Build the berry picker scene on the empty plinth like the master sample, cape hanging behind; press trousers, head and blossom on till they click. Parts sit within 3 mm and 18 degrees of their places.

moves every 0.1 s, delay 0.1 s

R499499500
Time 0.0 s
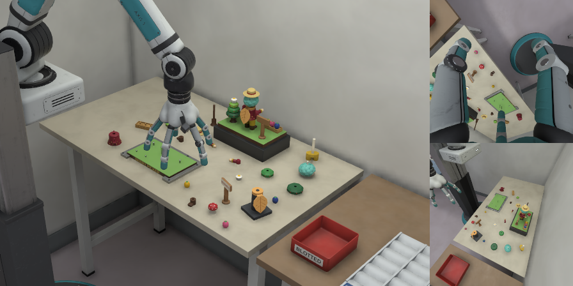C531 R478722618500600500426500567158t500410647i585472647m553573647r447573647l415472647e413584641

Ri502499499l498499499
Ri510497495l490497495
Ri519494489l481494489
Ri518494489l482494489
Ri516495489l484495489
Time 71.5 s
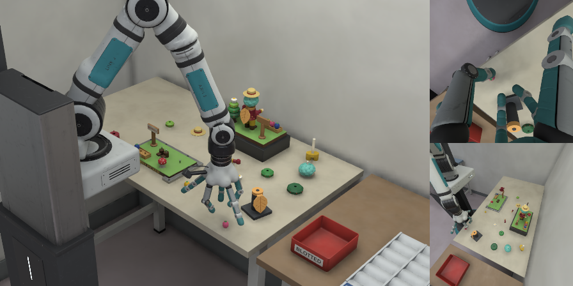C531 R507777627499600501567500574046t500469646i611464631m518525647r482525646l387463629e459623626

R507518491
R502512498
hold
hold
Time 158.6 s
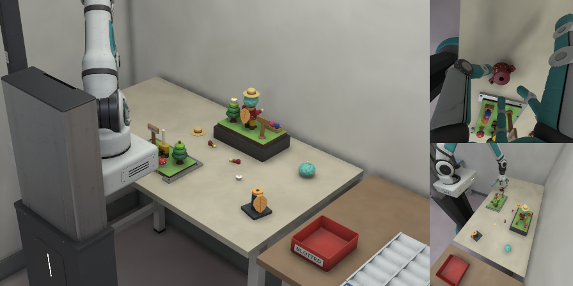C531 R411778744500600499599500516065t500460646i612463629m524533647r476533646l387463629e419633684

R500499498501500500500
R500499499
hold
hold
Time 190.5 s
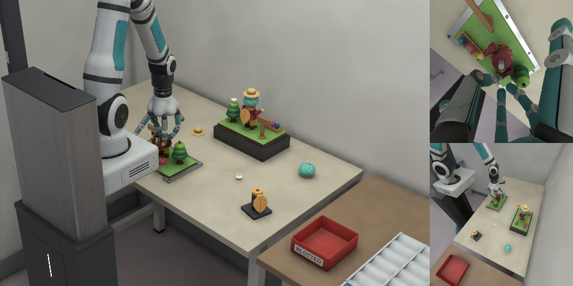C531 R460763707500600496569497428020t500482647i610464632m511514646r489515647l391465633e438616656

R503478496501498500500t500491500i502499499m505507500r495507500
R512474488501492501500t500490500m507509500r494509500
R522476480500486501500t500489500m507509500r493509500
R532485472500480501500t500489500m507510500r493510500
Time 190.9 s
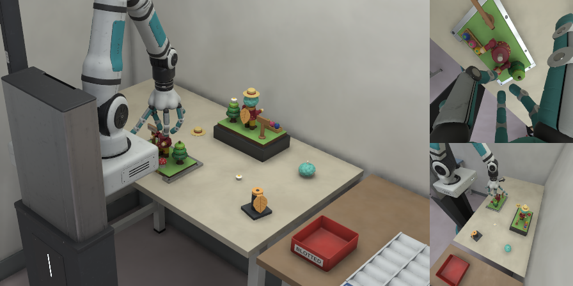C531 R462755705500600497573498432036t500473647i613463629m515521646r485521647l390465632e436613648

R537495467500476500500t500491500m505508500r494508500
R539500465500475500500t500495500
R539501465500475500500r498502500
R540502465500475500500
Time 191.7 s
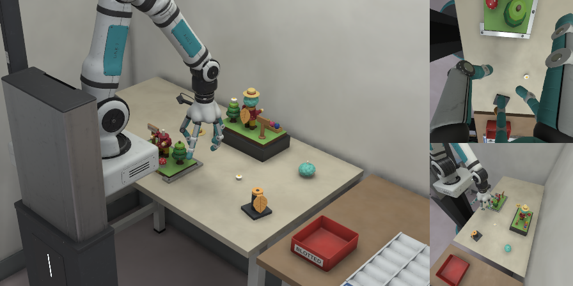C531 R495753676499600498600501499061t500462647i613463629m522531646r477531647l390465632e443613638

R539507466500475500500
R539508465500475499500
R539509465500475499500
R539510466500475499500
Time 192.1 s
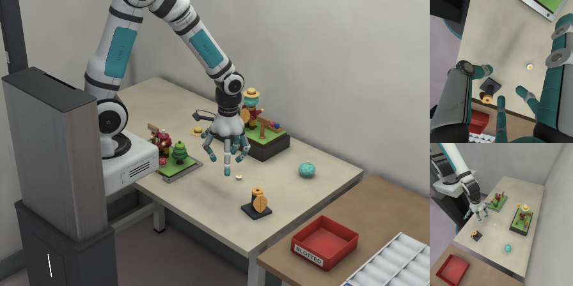C531 R513756662499600499593501537061t500462647i613463629m522531646r477531647l390465632e453615637

R538511467500475499500
R534512471500478500500
R529514476500482500500
R518516484500489499500
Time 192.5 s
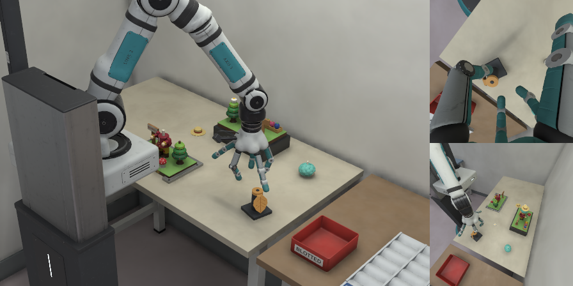C531 R529761648499600500573501568061t500462647i613463629m522531646r477531647l390465632e466620634

R507516492500495499500
R502510498
hold
hold
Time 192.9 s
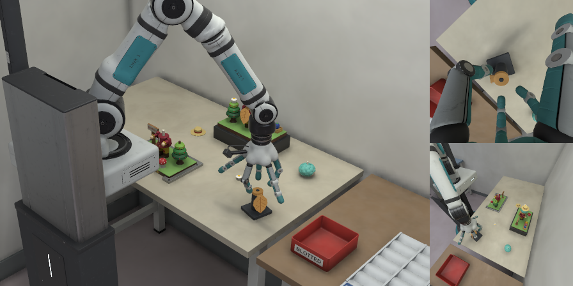C531 R534767643499600500565501576061t500462647i613463629m522531646r477531647l390465632e473624633

hold
hold
R499505499500502499500t500502500m500499500r501499500
R499511499500503499500t500505500m498496500r503496500
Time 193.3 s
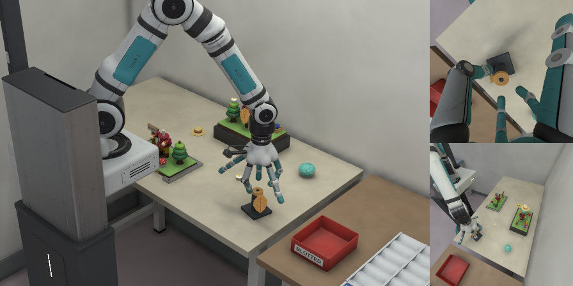C531 R535767643500600500566500575061t500462647i613463629m522531646r477531647l390465632e473624633

R499512500t500509500m496494500r505493500
R500510500t500510500m494492500r506491500
R499506499t500511500m494491500r507491500
Rt500510500m494491500r507491500
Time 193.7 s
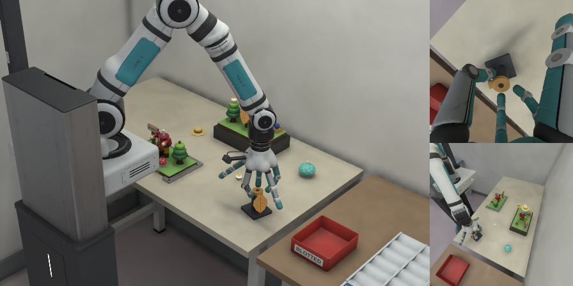C531 R534773643500600500568500574043t500472647i613463629m518525646r482524647l390465632e476626634

Rt500505500m496494500r503496500
Rm497496500
Rt500504498m499499499r502497498l497499497
Rt500508496i497501503m497497497r504494496l499499499
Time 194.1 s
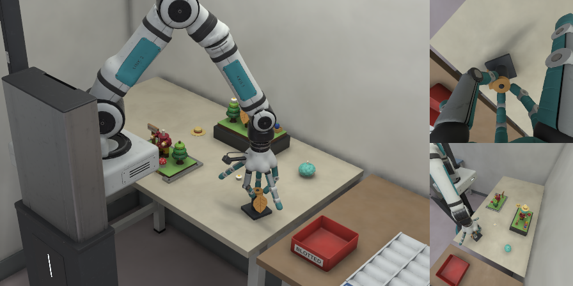C531 R534773643500600500568500574031t500477647i613463629m514519647r486519647l390465632e477626634

Rt500510495i494502505m496495496r506493496l503500502
Ri494502505m496494497l505501504
Ri494502505l506502505
Ri494502505l504502503
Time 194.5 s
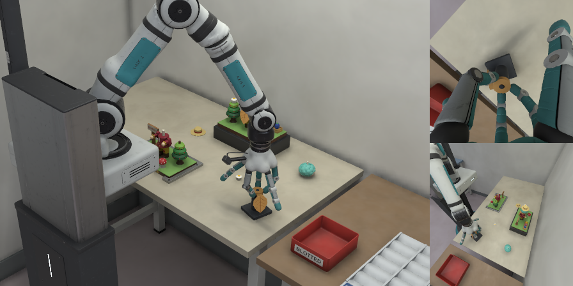C531 R534773643500600500568500574030t500478646i607465634m514519646r487519647l396466637e477626634

Ri494502505m495494497l503501502
Rt500509496i494502504r505492497
R499497500i495502504r505492496l503501502
R499489500i496501503l504501502
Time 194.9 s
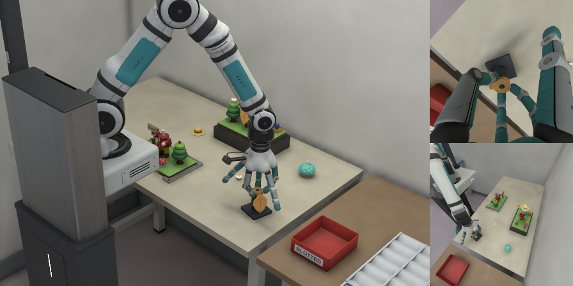C531 R534773643500600500568500574030t500479646i600467640m514519646r487519647l400467640e477626634

R499479500t500510495i496501502
R498467501i501500500l503501502
R496458503500498500500i501500499l504502502
R489456510500492500500i498501501
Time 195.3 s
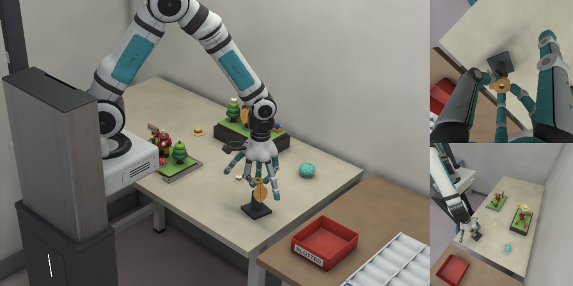C531 R534761644500600500567500574029t500479646i597468641m514519646r487518647l404469642e470622633

R480459518500485500500
R471471526500478500500l503501501
R465484533500473500500i497501501l504501502
R462492537500470501500
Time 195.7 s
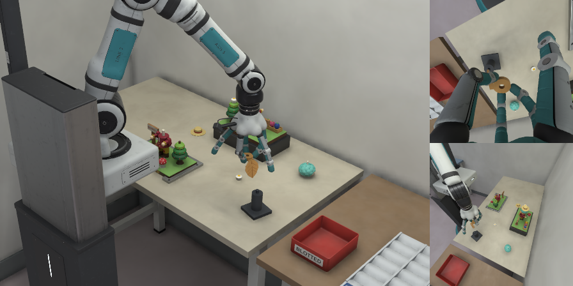C531 R524746653501600500545500589029t500479646i595469643m514519646r487518647l409471644e454615633

R462493537500469501500i497501501l502500501
R462494537500470501500i496501502
R461495537501470501500
R461496537501470501500
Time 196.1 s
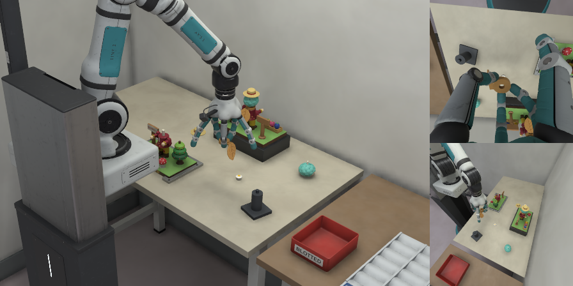C531 R507744670501600499500501600029t500479646i591471644m514519646r487518647l411471645e442612634

R462497537501470500500
R462498537501469500500
R462499537500469501500
R462499537500470501500
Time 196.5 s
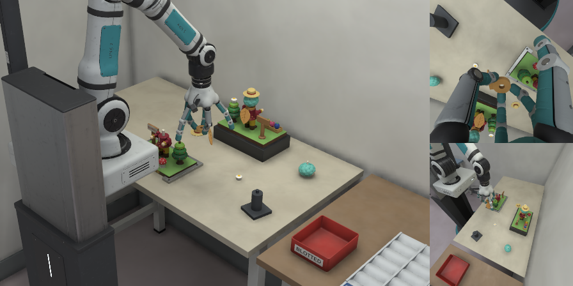C531 R489743686501600500454501589029t500479646i589471645m514519646r487518647l411471645e435611634

R462500538501470501500
R462501538501469501500
R463503537501470501500
R464509536501471501500
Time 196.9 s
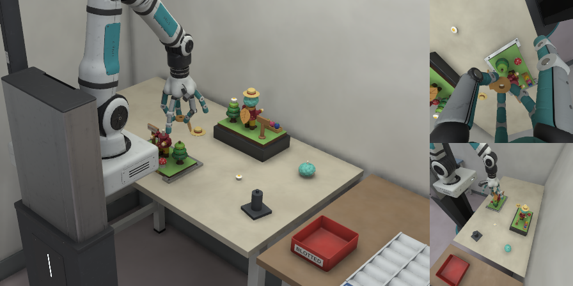C531 R472743703501600500419501559029t500479646i589471645m514519646r487518647l411471645e433611638

R467515533501473501500
R476524524501480501500
R486531515501488501500
R494528506t500509496m494493496
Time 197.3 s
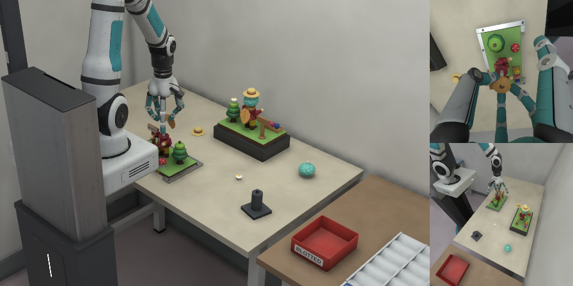C531 R459751716500600500404500527029t500479646i589471645m514519646r487518647l411471645e434613649

R499520501501499500500
R500510499
hold
hold
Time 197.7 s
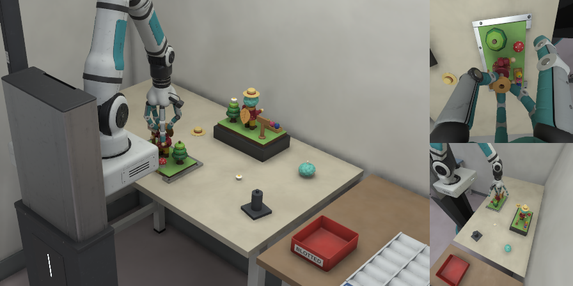C531 R458759717500600500403500524029t500478647i589471645m514519646r487518647l411471645e437616657

hold
R501499498500499500500
R502500497
R502501497500499500500
R501503498
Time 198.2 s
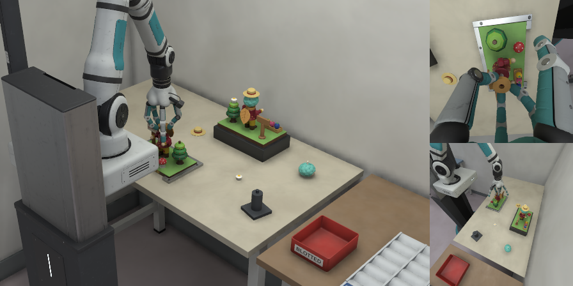C531 R458759717500600500403500524029t500478647i589471645m514519646r487518647l411471645e437616657

R501504499
R500503499
R500501499
R500501498
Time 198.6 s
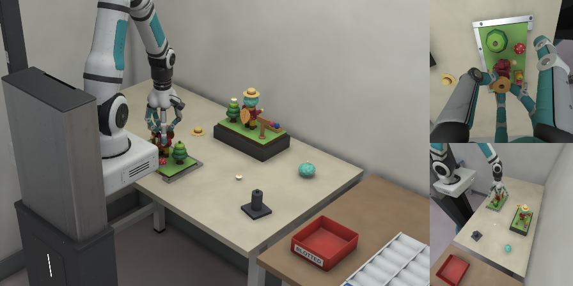C531 R459761717500600500403500523029t500478647i589471645m514519646r487518647l411471645e438617658

R500502499
R500502499
R500502499
R500503498
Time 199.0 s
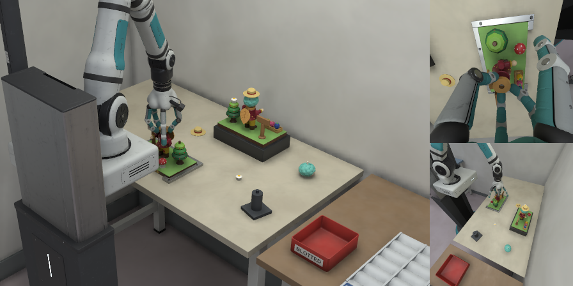C531 R459762717500600500403500523029t500478647i589471645m514519646r487518647l411471645e438617659

R500503498
R500503499
R500503499
R500503499
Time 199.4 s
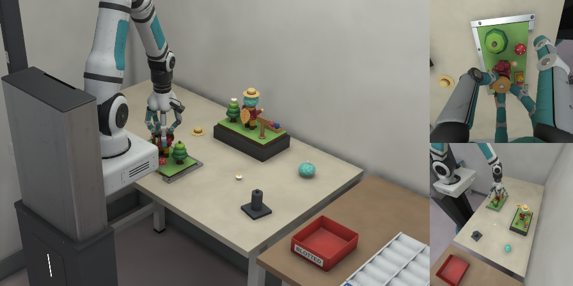C531 R459763716500600500403500523029t500478647i589471645m514519646r487518647l411471645e438618660

R500502499
hold
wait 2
R500500498t500505498m498497498r503496498
Rt500501500m500499500r500499500
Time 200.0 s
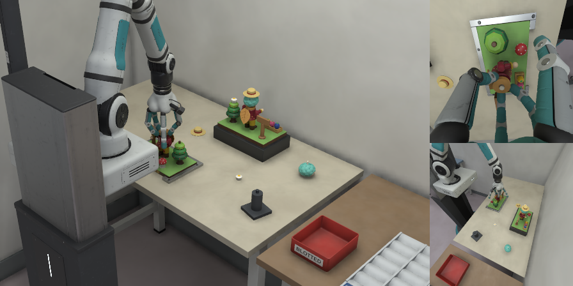C531 R459765717500600500403500523029t500478647i589471645m514519646r487518647l411471645e439618661

Rt500499500m500501500r500501500
Rm500501500r500501500
Rt500499499r500501499
R501498499m501501500r499501500
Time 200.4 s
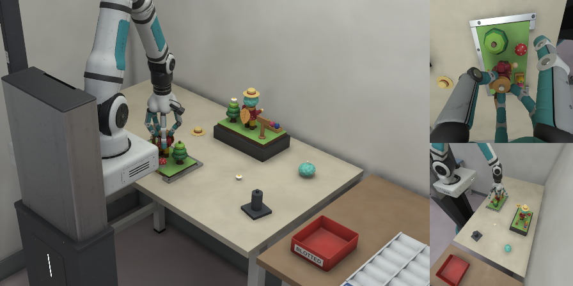C531 R459765716500600500403500523033t500477647i589471645m515520646r486520647l411471645e439619661

R500490499t500495500i502500499m503504500r497504500l498500499
R502480498t500491500i512496493m505507500r495506500l488496493
R509471496t500489500i515495491m507509500r494508500l487496492
R519467495500499500500t500489500i516495490m507510500r493509500l487496492
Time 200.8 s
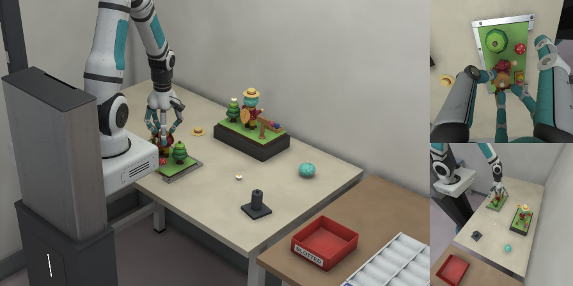C531 R459761716500600500403500523041t500472647i592470644m517524646r483523647l408470644e438617658

R533469493t500489500i513496490m507510500r493510500l488496492
R544474491t500489500i509497493m507510500r493510500l491497493
R549478490500499500500t500489500m507510500r493510500l493498494
R549479490t500491500m506508500r494508500
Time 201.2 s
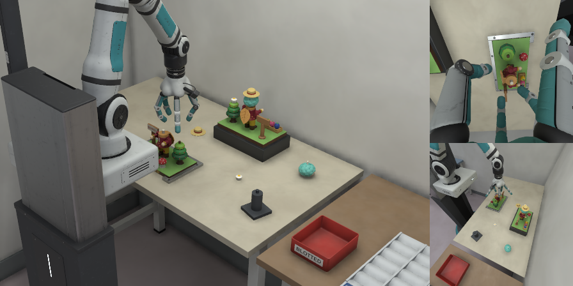C531 R473747714500600501402500522069t500457647i609465633m526535646r475534647l391465633e438614649

R549479490i504499496m503504500
R549479489499499499500i503499497m501501500
R550480489
R550482489500499500500i503499497
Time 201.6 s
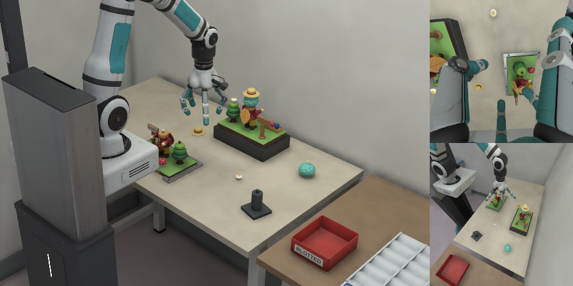C531 R495738710500600500402500520087t500449647i611464631m530542646r470541647l391465633e443614647

R551486489500499500500
R551492489500499499500
R549504489500499499500
R548516490
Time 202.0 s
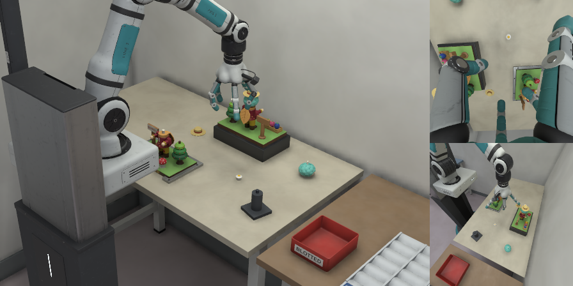C531 R518732706499600500402499519087t500449647i611464631m531542646r470542647l391465633e452617648

R546524490500499499500
R545527490
R544528490500499499500
R544529491
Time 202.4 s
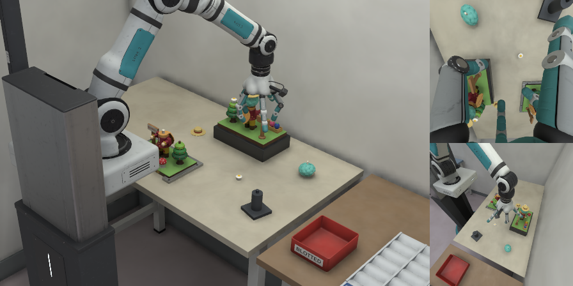C531 R539742702499600500402499518087t500449647i612464630m531542646r470542647l391465633e467625653

R544529491
R543529491500499499500
R543530491
R542530491
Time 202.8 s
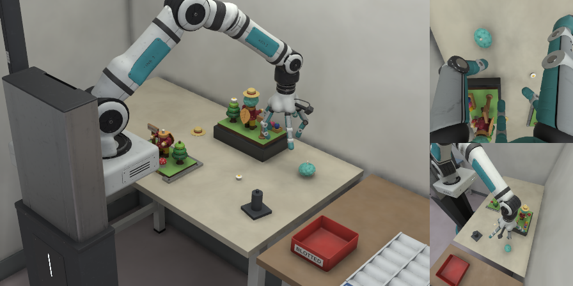C531 R559755698499600500401499516087t500449647i612464630m530542646r470542647l391465633e483639657

R538528492
R532526493
R521523496501499499500
R511518497
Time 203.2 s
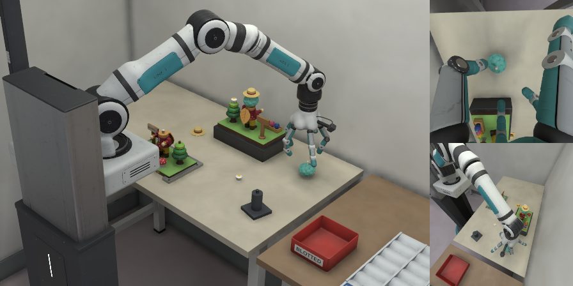C531 R576768695499600500401499516087t500449647i612464630m530542646r470542647l391465633e496655658

R504509499
hold
hold
hold
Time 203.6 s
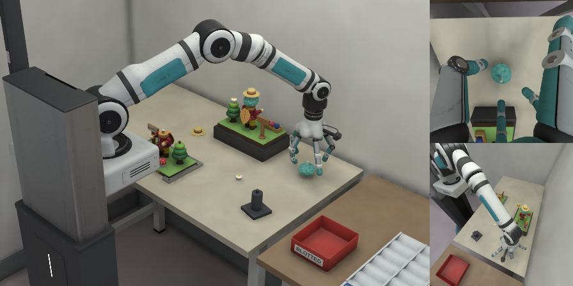C531 R579774694500600501401500515087t500449647i612464630m530542646r470542647l391465633e499660658

hold
hold
R498499500
hold
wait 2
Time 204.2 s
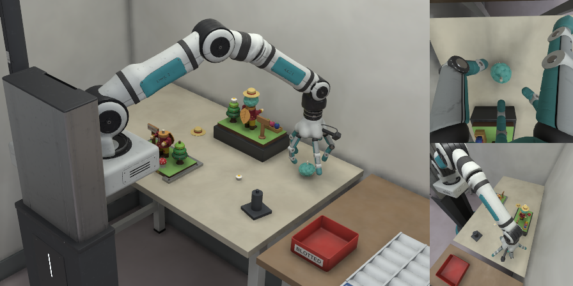C531 R579774695500600501401500515087t500449647i612464630m530542646r470542647l391465633e498660658

R499505500499503500500t500504500i501499499m498497500r502497500l496498496
R500512500499505500500t500507500m496494500r505494500
R500519500t500510500m494492500r506492500
R499521499500501500500t500511500i501500499m493491500r507491500
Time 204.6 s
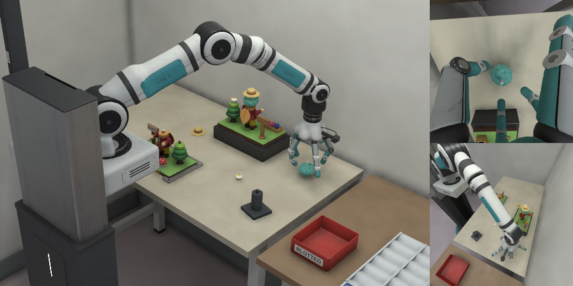C531 R579778695500600500402500519078t500454647i612463630m528538647r472538647l390464632e499662659

R499518499t500511500m493491500r507490500
R499512499t500511500m493491500r507490500
R499506500t500505500m496495500r504495499
Rt500500499m497496500
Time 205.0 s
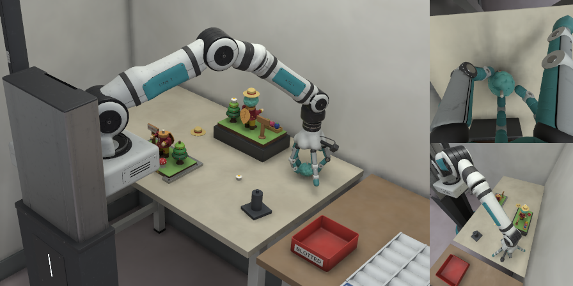C531 R579785695500600500402500520053t500466647i611464631m520528647r480528647l390464632e501666660

Rt500504498m498497499r503496498
Rt500511496i499500501m495493497r506491497l500501500
Rt500517494i496501503m492489495r509487495l503501503
Rt500518493i493502506m491488494r509487494l506502505
Ri494502505l506502505
Ri494502505l505502504
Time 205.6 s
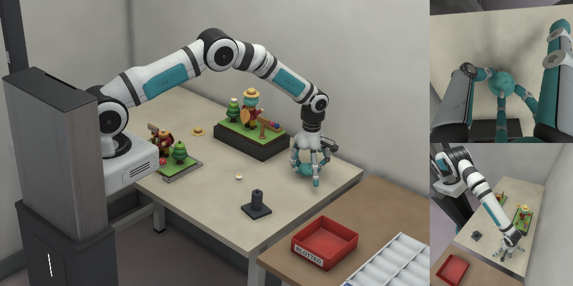C531 R579785695500600500402500520050t500468646i607465634m520527647r481527647l393465635e501667660

Ri495502504l504501503
Rl503501502
hold
hold
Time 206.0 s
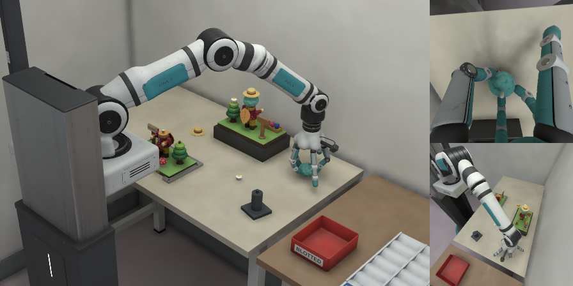C531 R579785695500600500402500520050t500468646i601467639m520527646r481527647l400467640e501667660

R498490499i499500501l503501502
R496479500500502500500
R484473503500508500500
R469472505500515500500
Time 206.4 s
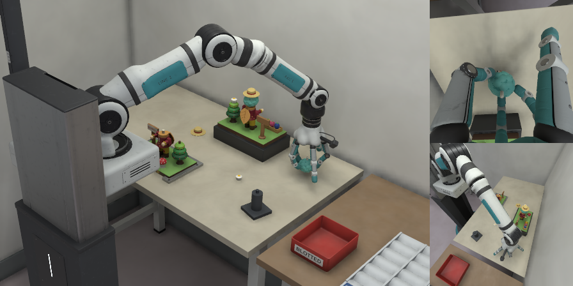C531 R578780695500600500403500523050t500468646i600467640m520527646r481527647l402468641e500664659

R458473507500521500500
R452476509500524500500
R449479509500525500500
R449480509500525501500
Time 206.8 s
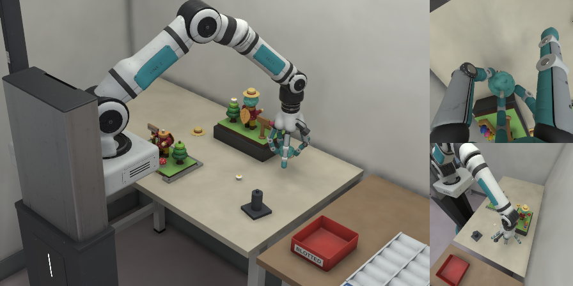C531 R559769698501600500415501553050t500468646i600467640m520527646r481527647l403468642e489646659

R449482509500526501500
R449483509500526501500
R448484509500526501500
R448485510500526500500
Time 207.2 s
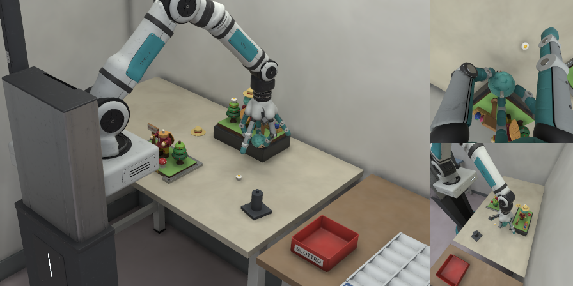C531 R536761703500600500443500582050t500468646i600467640m520527646r481527647l403468642e475633659

R448486509500527500500
R448487509501527501500
R448488509501527501500
R448488509500527501500
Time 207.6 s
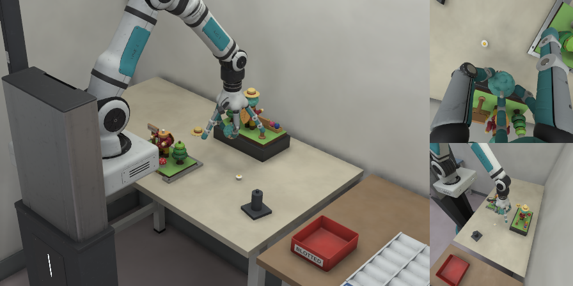C531 R513755707501600500480500598050t500468646i600467640m520527646r481527647l403468642e460623657

R448488509500526501500
R448489510500526501500t500516493m491488494r508486494
R447490510500527501500
R447491509500528501500
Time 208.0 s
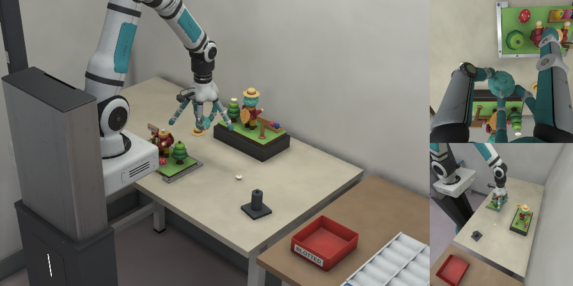C531 R489751711501600500521500598050t500468646i600467640m519527646r480526647l403468642e447617653

R448492509501527501500
R449493509501526501500
R455500508500523501500
R464507506500519501500
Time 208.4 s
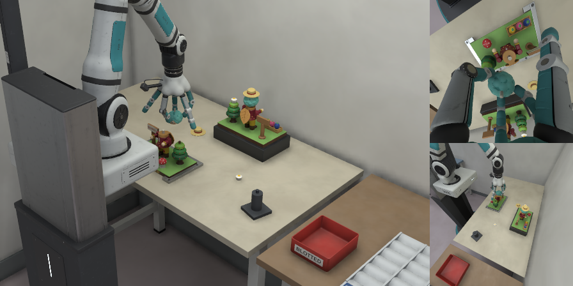C531 R466748715501600500558500581050t500468646i600467640m519527646r480526647l403468642e437614649

R479513503500511501500
R493515501501504501500
R500510500
hold
